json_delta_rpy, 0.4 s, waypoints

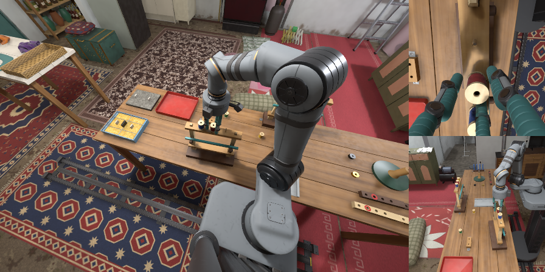R 381 272 303, -1 0 -100, -69 -72 0, 42. Base. Camera 4 190 854, 49 17 -86, 32 -95 0

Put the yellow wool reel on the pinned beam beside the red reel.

{"arm": {"position": {"x": 8.8, "y": -10.1, "z": 48.4}, "rotation": {"roll": -0.2, "pitch": 0.1, "yaw": -2.4}, "grip": 0.38}, "base": {"forward": 0.0, "left": -0.2, "turn_left": 0.0}}
